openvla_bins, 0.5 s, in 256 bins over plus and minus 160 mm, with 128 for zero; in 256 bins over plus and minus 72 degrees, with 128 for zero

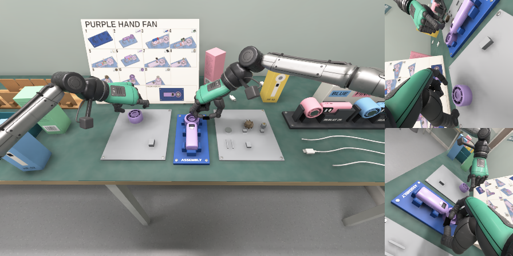R 44 -33 559, -3 66 75, -100 -1 -3, 9, tips 17 30 106, 18 63 108, 7 44 65, -10 42 58, -22 41 52. L -209 -69 604, -8 25 96, -97 21 -14, 41, tips 15 -9 117, 15 -85 118, 7 -43 74, -10 -40 66, -22 -39 59. Base. Head 0 39. Camera 451, 0 -66 -75

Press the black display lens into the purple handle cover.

97 140 118 128 128 128 0 128 128 128 128 128 128 128 128 128 128 128 128 128 128 128 128 128 128 128 128 128 110 128 128 128 128 128 128 128 128 128 128 128 128 128 128 128 128 128 128 128 128
